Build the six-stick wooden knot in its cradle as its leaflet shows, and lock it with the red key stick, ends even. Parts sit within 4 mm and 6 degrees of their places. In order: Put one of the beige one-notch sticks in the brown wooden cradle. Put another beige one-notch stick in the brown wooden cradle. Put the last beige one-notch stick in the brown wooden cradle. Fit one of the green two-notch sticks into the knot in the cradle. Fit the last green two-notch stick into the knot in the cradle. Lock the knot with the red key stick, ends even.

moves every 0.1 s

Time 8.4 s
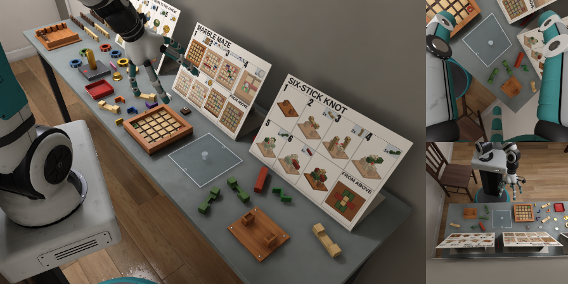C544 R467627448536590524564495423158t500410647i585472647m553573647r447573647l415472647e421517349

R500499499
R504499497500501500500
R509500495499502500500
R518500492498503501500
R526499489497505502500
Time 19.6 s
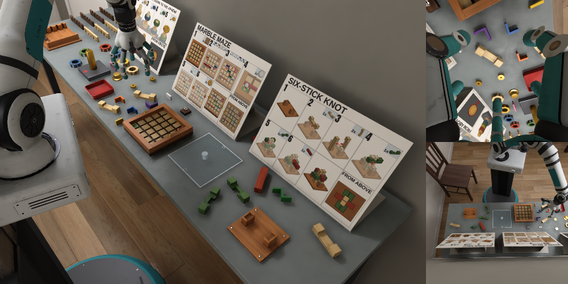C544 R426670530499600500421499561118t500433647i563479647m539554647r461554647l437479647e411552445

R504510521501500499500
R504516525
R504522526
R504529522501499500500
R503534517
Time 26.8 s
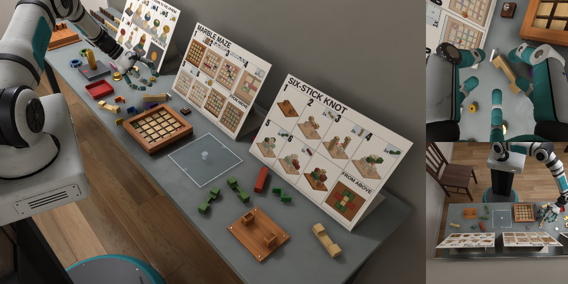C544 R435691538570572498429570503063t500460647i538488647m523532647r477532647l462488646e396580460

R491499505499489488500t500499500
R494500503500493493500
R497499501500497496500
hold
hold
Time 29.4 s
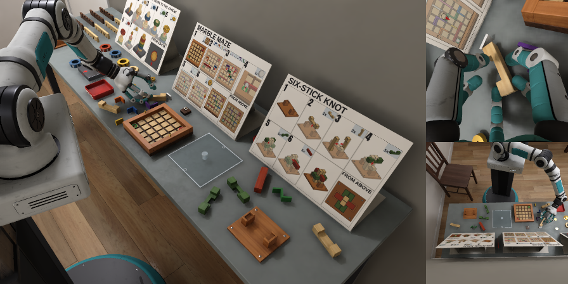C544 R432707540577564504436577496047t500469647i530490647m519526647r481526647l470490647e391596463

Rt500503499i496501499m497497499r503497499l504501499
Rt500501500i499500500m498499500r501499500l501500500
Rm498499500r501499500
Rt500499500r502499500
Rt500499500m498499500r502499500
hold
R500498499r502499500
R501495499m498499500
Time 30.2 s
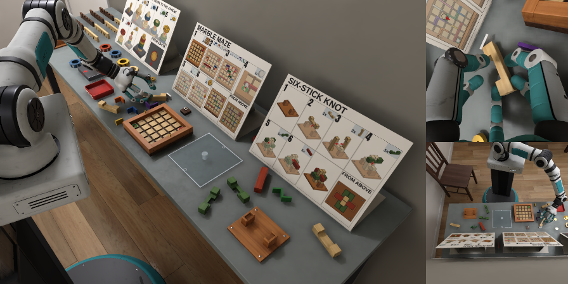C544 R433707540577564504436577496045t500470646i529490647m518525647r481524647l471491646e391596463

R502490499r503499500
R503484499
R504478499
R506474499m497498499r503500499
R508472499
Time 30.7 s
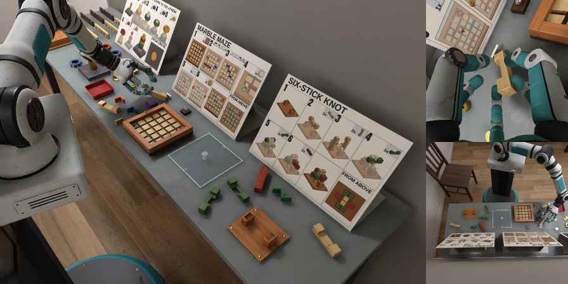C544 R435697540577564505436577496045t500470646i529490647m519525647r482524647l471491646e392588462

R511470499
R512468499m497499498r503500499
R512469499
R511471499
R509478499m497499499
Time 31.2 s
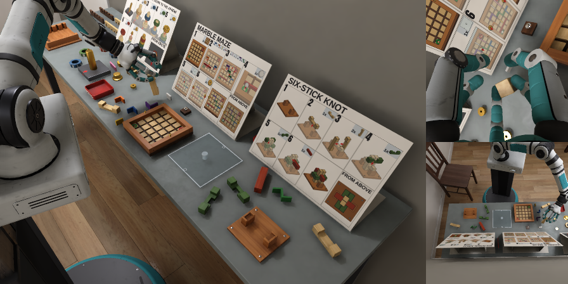C544 R441681540577564505436577496044t500470646i529490647m518524646r482525647l471490646e396576459

R506485499r503500498
R503492499
Rm496500499
hold
Rm496500500
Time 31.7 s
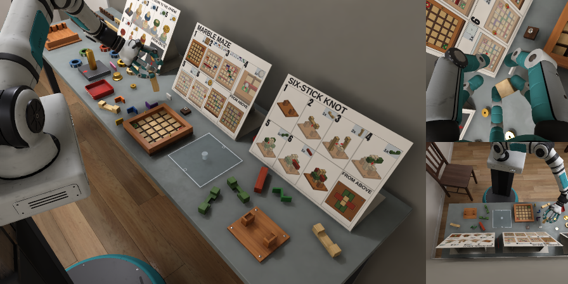C544 R443679540577564504436577496045t500470646i529490647m518524646r482525646l471490646e397574458

Rr504499500
hold
R503497495500500501500
R507495490499500501500
R514492484497501501500
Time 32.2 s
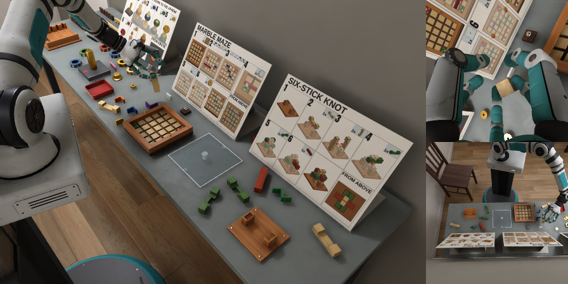C544 R445678538576565503435576495045t500470646i529490647m518525647r482525647l471491646e398572457

R520489478496501502500m496499499
R526487470495501504500r504498499
R531485464494502504500
R534485462495503505500
R534485462495503505500r505499499
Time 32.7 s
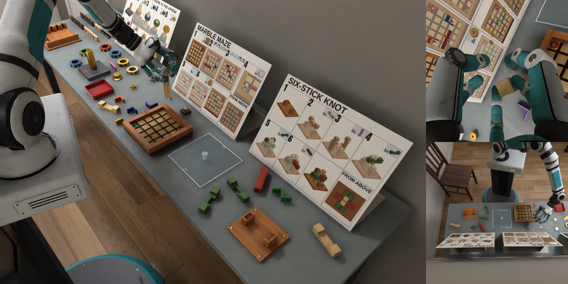C544 R459672522571570496430571491045t500470646i529490647m518525647r482524647l471490646e407559450

R534486461496503505500m496498498
R534487460496503505500
R534488460497503505500
R534488461498503505500
R534489460498503505500
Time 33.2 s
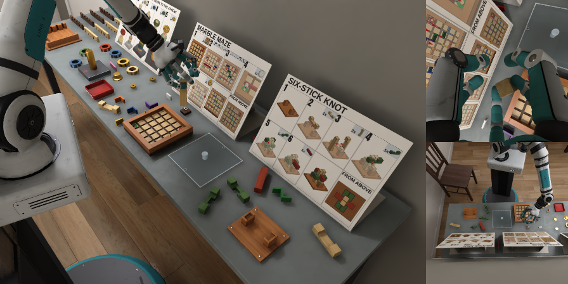C544 R480665499563576487422562490044t500470646i529490647m518524646r482524647l471490646e417546438

R534490459498503506500
R534491459499503505500m496500499
R534492459500504505500
R533493459500504505500
R533492458501504504500m495500499
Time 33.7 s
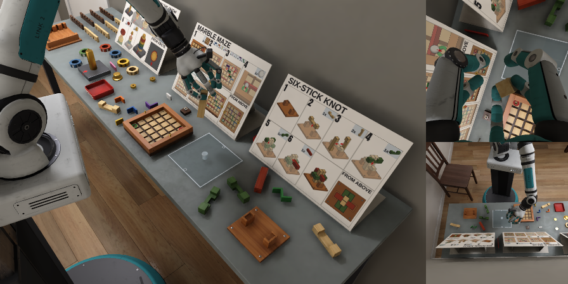C544 R499661477554582483416554495044t500470646i529490647m518524646r482524647l471490646e427539426

R532493457501504504500
R531494457501504503500r504500499
R531495458502504503500
R531496457502504503500
R531497456502503502500r505500499
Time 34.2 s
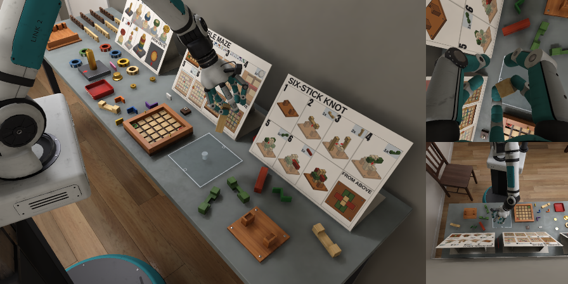C544 R515659456548586482413549502044t500470646i529490647m518525646r482524647l471490646e435534414

R530497456503503502500
R529498455503504501500
R529498455502504501500
R529498455502504501500m495499500
R528499455503504500500
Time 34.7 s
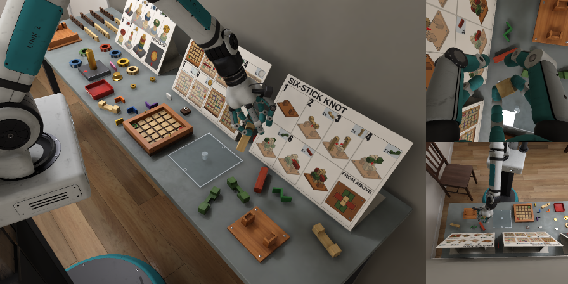C544 R533659430544588483412546511045t500470646i529490647m518525647r482525647l471490646e442533403

R527500453502504499500
R526500453502504499500
R526501454502503499500m495499498r505499498
R526501453502503498500
R525501453502504498500
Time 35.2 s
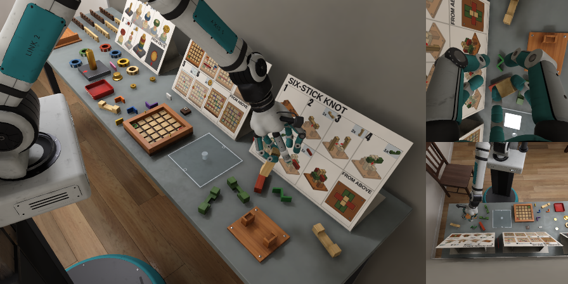C544 R548660405544588484414546519044t500470646i529490647m518525647r482525646l471490646e449535393

R524502453502504498500
R524502452501503497500
R523503452501503497500r505499499
R522502453501503497500
R521503454500503496500
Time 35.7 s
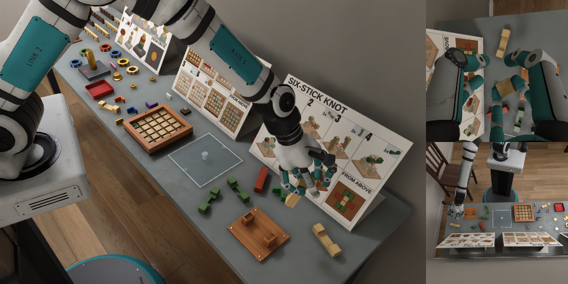C544 R562662379547587484417550526045t500470646i529490647m518525647r482525646l471490646e456539382

R519502459500503496500m495499498
R515502466500502497500
R510500475500501498500r505499499
R505500484500501499500
R502499492
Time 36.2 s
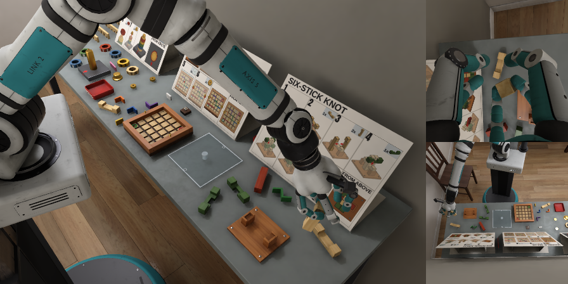C544 R568663365550585483420552528044t500470646i529490647m518524646r482525647l471490646e461542375

Rm495499499
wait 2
R499499500
hold
R499499501r505498499
hold
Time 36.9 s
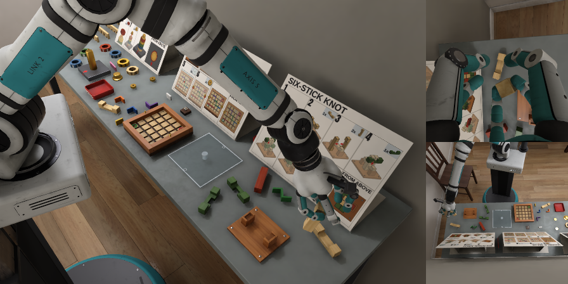C544 R569663365550585483420553528045t500470646i529490647m518525646r482525647l471490646e461542375

hold
hold
hold
R498502500500500499500
R499506500500500498500
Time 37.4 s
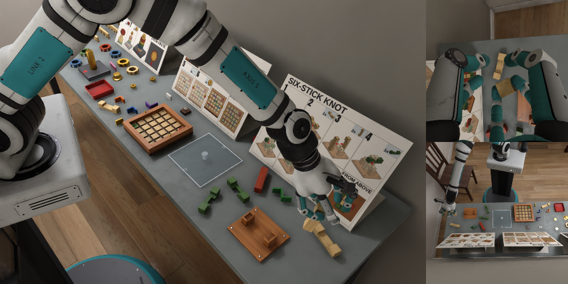C544 R568663365550585482420553528044t500470646i529490647m518525646r482524647l471490646e461542375

R499514500
R499522500r506499498
R499529500
R499533501
R499531501500500501500m494499499
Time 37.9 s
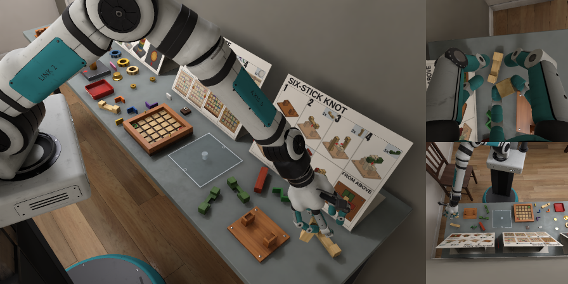C544 R569677365551584482421554528044t500470646i529490647m518525646r482524646l471490646e467549376

R498525500
R498516500
R498509500r505500499
R499503500
hold
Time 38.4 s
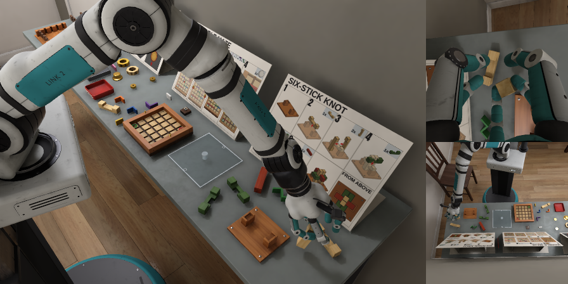C544 R568686365550585482420553528044t500470646i529490647m518525647r482524647l471490646e471554376

hold
R499499499499500500500
R498500499498501499500
R498501499497502497500
R499501499496502496500
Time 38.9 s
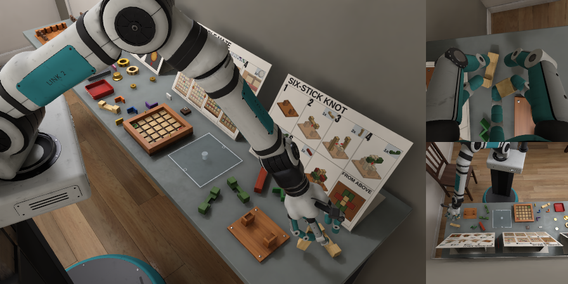C544 R568686365551583479422555528044t500470646i529490647m518524647r482524647l471490646e471555377

R499501498496502494500
R500501498497501492500
R500501498498501491500
R500501499500500491500
R500503500502499493500
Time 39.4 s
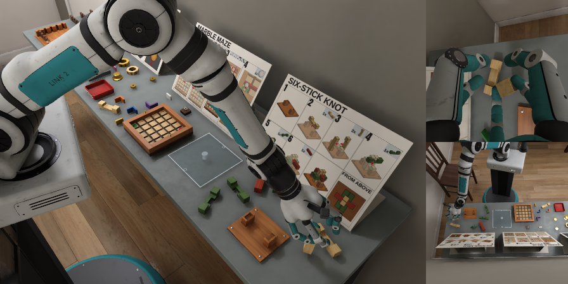C544 R569687364563574475431568527044t500470646i529490647m518524647r482524647l471490646e472556378

R499504501502499495500
R499505501501500497500
R499505500501500498500
R499504500
R499502499m494499498r505500499
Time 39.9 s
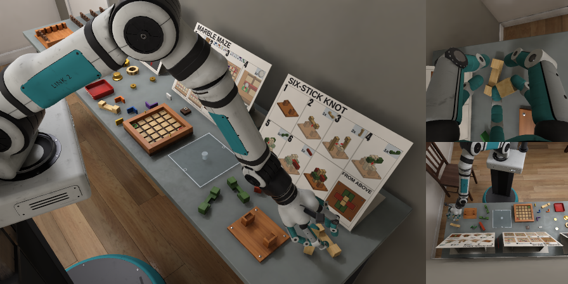C544 R569690364566572477434570528044t500470646i529490647m518524647r482524647l471490646e474558377

hold
hold
Rr506500499
hold
Rt500498500i502500500m496501499r505502499l498500500
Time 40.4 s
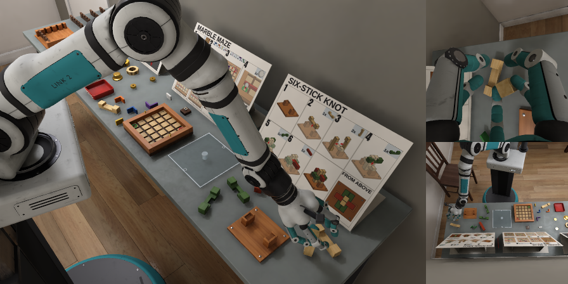C544 R569690364566571477434570528044t500470646i529490647m518524646r482525647l471490646e474559377

Rt500494500i505499500m498505499r502505499l495498500
Rt500491500i508497500m501508499r499508499l492497500
Rt500490500i510497500m504511499r496511498l490497500
Rt500492500i509497500m506512499r494511499l491497500
R499500500t500495500m506509500r494508500
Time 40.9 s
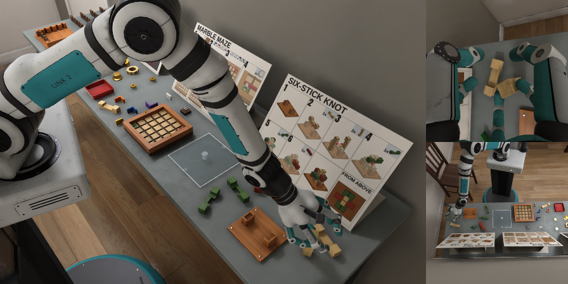C544 R569690364566572477434570528070t500458646i540487647m522537645r478537645l460487646e474558377

Rm505502501r495501501
Rm503498501r497498501
Rm501497501r499497501
hold
hold
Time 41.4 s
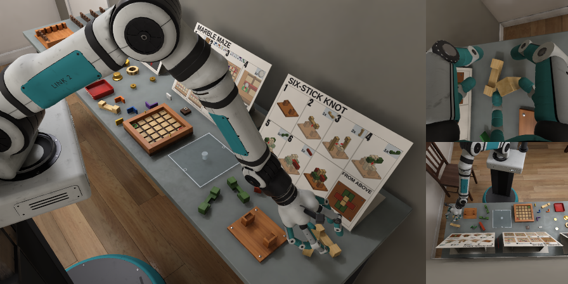C544 R569690364566571477434570528072t500456647i542486647m526536647r474536647l458486646e474559377

hold
R499496500
R499492500
R499488500499500500500
R500484499497501499500
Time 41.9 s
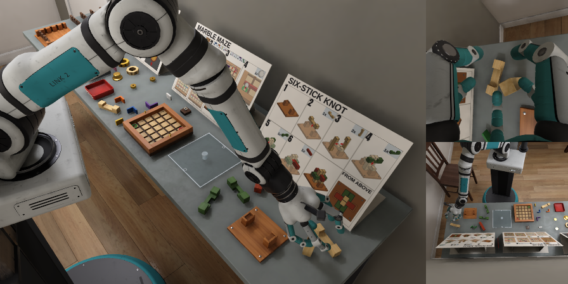C544 R569687364566571477434570527072t500456647i542486647m526536647r474536647l458486646e473557377

R501480500493503499500
R501479500489505499500
R501482498485508501500
R499486497483511503500
R496491496484513507500
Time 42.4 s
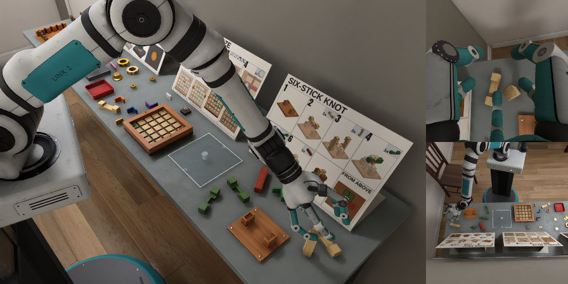C544 R570678363561564454436575519072t500456647i542486647m526536647r474536647l458486646e471555384

R495495496486515511500
R494498496488516514500
R493501497493518517500
R492503498498519520500
R493506500505518522500
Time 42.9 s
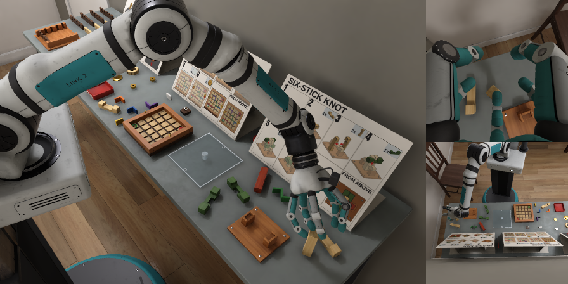C544 R565678361519568429422554532072t500456647i542486647m526536647r474536647l458486646e477566390

R494510500511516523500
R495512501515513520500
R497513501516509515500
R498514500513506510500
R499515499509504507500
